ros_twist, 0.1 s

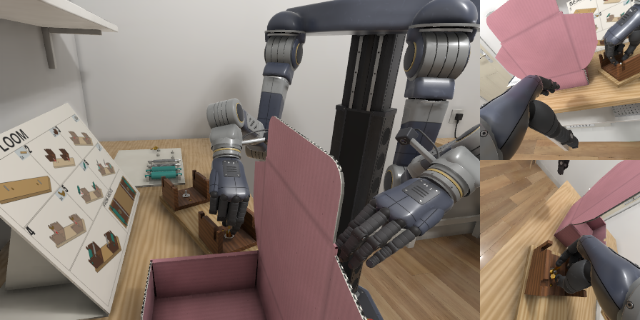R 509 17 56, 9 -5 -99, 51 86 0, 5, tips 6 32 123, 16 60 125, 7 43 74, -10 40 65, -21 39 59. L 442 258 106, 18 -31 -93, -95 20 -25, 96, tips 15 12 123, 21 -106 124, 4 -106 125, -13 -107 122, -28 -104 102. Base. Camera 869 392 391, -67 -66 -34, -71 70 3

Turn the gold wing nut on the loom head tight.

right_twist: {linear: {x: -0.002, y: -0.006, z: 0.015}, angular: {x: 0.00, y: 0.00, z: 1.17}}
right_gripper: {position: 0.005}
right_thumb: {thumb_x: 0.011, thumb_y: -0.002, thumb_z: 0.003}
right_index: {index_x: 0.000, index_y: 0.000, index_z: 0.000}
right_middle: {middle_x: 0.000, middle_y: 0.000, middle_z: 0.000}
right_ring: {ring_x: 0.000, ring_y: 0.000, ring_z: 0.000}
right_little: {little_x: 0.000, little_y: 0.000, little_z: 0.000}
left_twist: {linear: {x: 0.000, y: 0.000, z: 0.000}, angular: {x: 0.00, y: 0.00, z: 0.00}}
left_gripper: {position: 0.096}
left_thumb: {thumb_x: 0.000, thumb_y: 0.000, thumb_z: 0.000}
left_index: {index_x: 0.000, index_y: 0.000, index_z: 0.000}
left_middle: {middle_x: 0.000, middle_y: 0.000, middle_z: 0.000}
left_ring: {ring_x: 0.000, ring_y: 0.000, ring_z: 0.000}
left_little: {little_x: 0.000, little_y: 0.000, little_z: 0.000}
cmd_vel: {linear: {x: 0.000, y: 0.000}, angular: {z: 0.00}}
